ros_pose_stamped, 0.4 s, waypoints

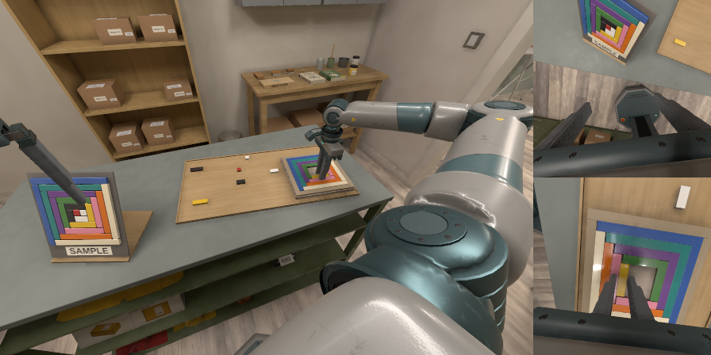R 423 -590 903, 0 0 -100, 88 -47 0, 23. L 494 123 1183, 0 0 -100, 0 -100 0, 128. Base. Head -40 44. Camera 118 -55 1440, 55 -46 -69, -64 -77 0
right_pose: {position: {x: 0.4231, y: -0.5900, z: 0.9029}, orientation: {x: -0.858, y: -0.513, z: 0.000, w: 0.000}}
right_gripper: {position: 0.0234}
left_pose: {position: {x: 0.4939, y: 0.1234, z: 1.1834}, orientation: {x: -1.000, y: -0.001, z: 0.001, w: 0.001}}
left_gripper: {position: 0.1280}
base: {forward: 0.0000, left: 0.0000, turn_left: 0.000}
head: {pan: -0.692, tilt: 0.765}

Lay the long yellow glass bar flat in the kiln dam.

right_pose: {position: {x: 0.4340, y: -0.5671, z: 0.9260}, orientation: {x: -0.858, y: -0.513, z: 0.000, w: -0.001}}
left_pose: {position: {x: 0.4938, y: 0.1232, z: 1.1835}, orientation: {x: -1.000, y: -0.001, z: 0.001, w: 0.000}}
